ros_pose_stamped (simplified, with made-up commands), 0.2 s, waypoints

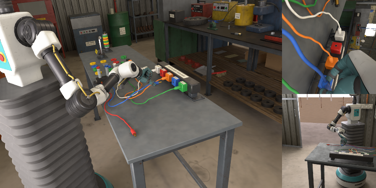R 458 -413 975, 52 -55 -65, 72 69 0, 5, tips 16 32 124, 16 59 125, 7 45 63, -10 43 56, -22 41 51. Base. Camera -476 -1048 1474, 70 55 -44, 58 -81 -9
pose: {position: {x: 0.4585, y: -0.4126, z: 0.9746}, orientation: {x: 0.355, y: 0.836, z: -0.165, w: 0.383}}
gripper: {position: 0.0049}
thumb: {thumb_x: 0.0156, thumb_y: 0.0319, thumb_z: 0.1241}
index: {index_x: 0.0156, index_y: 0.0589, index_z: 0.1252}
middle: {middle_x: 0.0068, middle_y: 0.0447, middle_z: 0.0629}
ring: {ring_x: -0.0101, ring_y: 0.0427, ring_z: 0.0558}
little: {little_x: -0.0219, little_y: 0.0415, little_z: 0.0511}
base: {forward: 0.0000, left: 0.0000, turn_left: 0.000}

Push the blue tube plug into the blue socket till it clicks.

pose: {position: {x: 0.5403, y: -0.4211, z: 0.9708}, orientation: {x: 0.257, y: 0.873, z: -0.116, w: 0.398}}
gripper: {position: 0.0000}
thumb: {thumb_x: 0.0176, thumb_y: 0.0503, thumb_z: 0.1174}
index: {index_x: 0.0189, index_y: 0.0408, index_z: 0.1179}
ring: {ring_x: -0.0097, ring_y: 0.0414, ring_z: 0.0569}
little: {little_x: -0.0212, little_y: 0.0406, little_z: 0.0518}
base: {forward: -0.0003, left: -0.0001, turn_left: 0.000}
